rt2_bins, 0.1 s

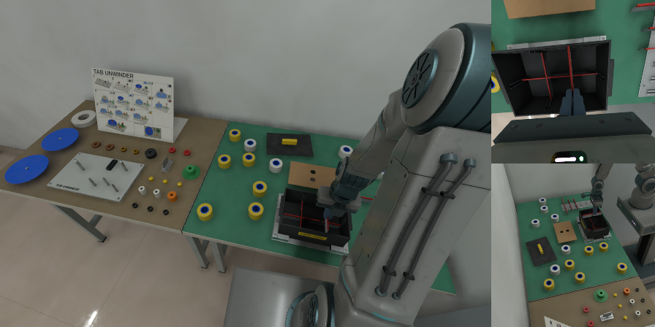R 378 -44 917, 1 0 -100, -6 -100 0, 2. Base. Camera 0 163 1571, 64 11 -76, 17 -99 0

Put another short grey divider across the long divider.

0 128 128 124 128 128 128 255 128 128 128
